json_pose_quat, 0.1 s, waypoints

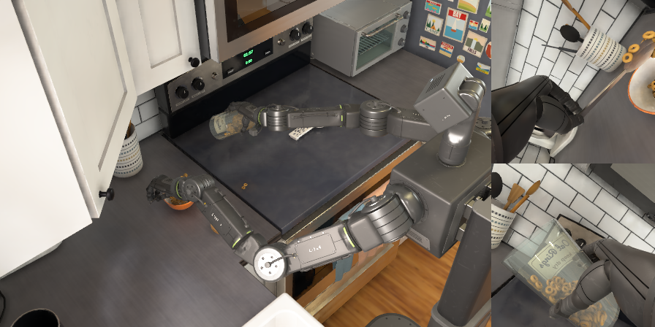R 756 119 180, 55 17 -82, 84 -5 55, 76, tips 13 -6 104, 17 84 105, 3 82 107, -11 83 103, -23 89 85. L 685 492 138, 38 36 -85, -90 -6 -42, 0, tips 13 -32 104, 18 -43 106, 3 -43 104, -11 -40 101, -23 -40 92. Camera -360 982 1293, 57 -46 -68, -66 -75 -4
{"right": {"position": [0.756, 0.119, 0.180], "rotation": [0.140, 0.674, 0.676, 0.264], "gripper": 0.076, "thumb": [0.013, -0.006, 0.104], "index": [0.017, 0.084, 0.105], "middle": [0.003, 0.082, 0.107], "ring": [-0.011, 0.083, 0.103], "little": [-0.023, 0.089, 0.085]}, "left": {"position": [0.685, 0.492, 0.138], "rotation": [0.271, -0.726, 0.631, -0.024], "gripper": 0.000, "thumb": [0.013, -0.032, 0.104], "index": [0.018, -0.043, 0.106], "middle": [0.003, -0.043, 0.104], "ring": [-0.011, -0.040, 0.101], "little": [-0.023, -0.040, 0.092]}}

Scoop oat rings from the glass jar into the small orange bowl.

{"right": {"position": [0.756, 0.117, 0.170], "rotation": [0.039, 0.696, 0.627, 0.347], "gripper": 0.061, "thumb": [0.015, 0.044, 0.100], "index": [0.017, 0.058, 0.107], "middle": [0.003, 0.058, 0.103], "ring": [-0.011, 0.080, 0.104]}, "left": {"position": [0.706, 0.462, 0.153], "rotation": [0.256, -0.735, 0.621, -0.094], "thumb": [0.015, -0.057, 0.093], "index": [0.015, -0.023, 0.096], "middle": [0.003, -0.041, 0.103], "ring": [-0.009, -0.036, 0.099]}}
